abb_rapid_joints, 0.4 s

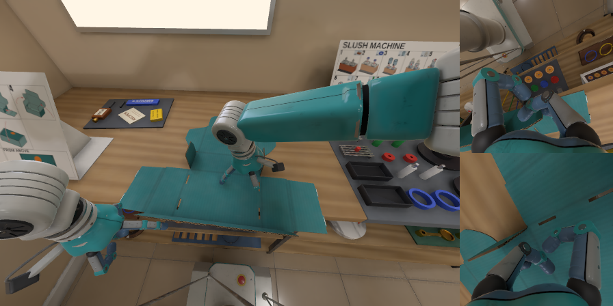R joints 55 -1 -85 50 50 -80 -32, 411 -50 826, 8 -30 -95, -20 93 -31, 62, tips 0 23 85, 20 0 91, 0 98 106, -20 0 91. L joints 12 50 -64 120 31 -77 -5, 214 252 839, 1 0 -100, -29 96 -1, 60, tips 0 -23 85, 19 0 91, 0 -97 107, -19 0 91. Torso joints 631. Base. Head 4 49. Camera 152 5 1222, 65 4 -76, 7 -100 0
T_ROB_R: MoveAbsJ [55.0,-0.6,-85.0,50.2,49.8,-79.7,-31.6], vmax, fine, tool0;
T_ROB_R: g_MoveTo 61.5;
T_ROB_R: Set_thumb [0.0,23.4,84.8];
T_ROB_R: Set_index [19.7,0.0,90.9];
T_ROB_R: Set_middle [0.0,98.3,106.1];
T_ROB_R: Set_ring [-19.7,0.0,90.9];
T_ROB_L: MoveAbsJ [12.0,50.2,-64.4,119.8,30.6,-77.5,-5.1], vmax, fine, tool0;
T_ROB_L: g_MoveTo 60.4;
T_ROB_L: Set_thumb [0.0,-23.4,85.0];
T_ROB_L: Set_index [19.2,0.0,90.6];
T_ROB_L: Set_middle [0.0,-97.2,107.0];
T_ROB_L: Set_ring [-19.3,0.0,90.7];
Set_torso [630.6];
Set_base [0.0,0.0,0.0];
Set_head [3.8,49.2];

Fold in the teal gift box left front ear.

T_ROB_R: MoveAbsJ [54.7,-3.1,-86.4,46.2,49.2,-80.4,-32.0], vmax, fine, tool0;
T_ROB_R: g_MoveTo 46.9;
T_ROB_R: Set_thumb [0.0,23.7,85.3];
T_ROB_R: Set_index [19.8,0.0,90.9];
T_ROB_R: Set_middle [0.0,93.5,109.9];
T_ROB_R: Set_ring [-19.8,0.0,90.9];
T_ROB_L: MoveAbsJ [14.1,53.9,-65.6,112.4,33.8,-73.3,-13.7], vmax, fine, tool0;
T_ROB_L: g_MoveTo 61.6;
T_ROB_L: Set_thumb [0.0,-23.6,85.6];
T_ROB_L: Set_index [19.4,0.0,91.4];
T_ROB_L: Set_middle [0.0,-98.3,105.7];
T_ROB_L: Set_ring [-19.4,0.0,90.5];
Set_base [-0.1,0.0,0.0];
Set_head [4.0,49.1];
